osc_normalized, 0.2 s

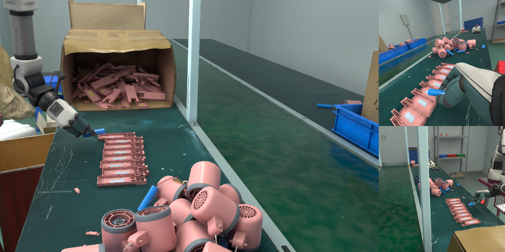R 639 153 71, 69 14 -71, 21 -98 0, 5, tips 15 32 124, 16 60 126, 6 44 66, -10 41 58. Camera 685 -912 457, 22 92 -33, 97 -23 3

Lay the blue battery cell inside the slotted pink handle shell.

[0.107, -0.255, -0.005, 0.016, -0.038, -0.098, 1.00, 0.000, 0.000, 0.000, 0.000, 0.000, 0.000, 0.000, 0.000, -0.011, 0.000, 0.006, -0.013]
